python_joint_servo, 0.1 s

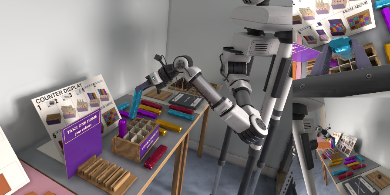R joints -91 65 62 131 103 75 5, 695 145 287, 74 -28 -61, -48 -85 -20, 39. Torso joints 665. Base. Camera 669 1026 633, 0 -91 -40, -100 -2 3
arm.servo_j([-1.587, 1.138, 1.083, 2.284, 1.795, 1.306, 0.083])
arm.gripper.move(0.039)
torso.move(0.665)
base.move(0.000, 0.000, 0.000)

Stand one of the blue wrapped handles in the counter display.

arm.servo_j([-1.637, 1.066, 1.050, 2.202, 1.702, 1.301, 0.113])
arm.gripper.move(0.035)
